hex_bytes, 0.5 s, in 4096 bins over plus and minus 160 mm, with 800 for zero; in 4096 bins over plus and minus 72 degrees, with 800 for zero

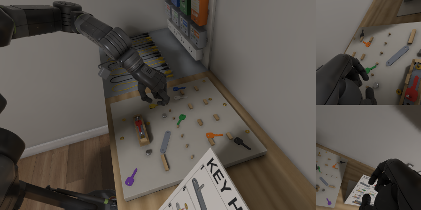R -177 -30 251, 0 100 0, 100 0 1, 11, tips 18 29 106, 17 65 108, 6 44 74, -10 40 66, -21 39 60. L -60 439 449, -2 100 1, -92 -2 39, 7, tips 17 -32 106, 18 -63 108, 7 -43 74, -10 -40 66, -22 -40 59. Base. Camera 533, -8 70 71, 99 12 0

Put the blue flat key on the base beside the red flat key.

7F5807801800800800E218008008008008008008008008008008008008008008003FD8008107FD7FAB4DEE5800800800800800800800800800800800800800800800800800800
